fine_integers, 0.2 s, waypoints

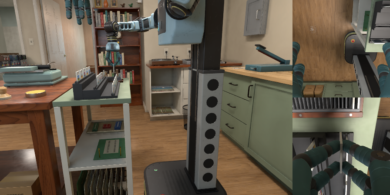R 374 -267 925, 0 1 -100, -100 0 0, 0, tips 19 -6 130, 19 6 130, -19 6 130, -19 -7 130. L 438 269 1114, 0 0 -100, 0 -100 0, 112, tips 19 66 131, 19 -66 131, -19 -66 131, -19 66 131. Base. Camera 293 964 1005, -9 -97 -24, -99 10 -2
37395,-26665,92463,-22173,22134,106,0,1860,-628,12953,1857,635,13025,-1857,557,13029,-1857,-713,13005,43785,26897,111405,31406,5,-33,11170,1857,6610,13104,1857,-6606,13105,-1857,-6606,13105,-1857,6613,13102,0,0,0

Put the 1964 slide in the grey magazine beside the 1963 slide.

36237,-33027,91213,-22238,22205,33,0,1860,1419,11708,1857,-2607,10637,-1857,-2709,10621,-1857,2484,10710,43795,26950,111390,31419,3,-12,11170,1857,6610,13104,1857,-6606,13105,-1857,-6606,13105,-1857,6614,13101,34,20,2
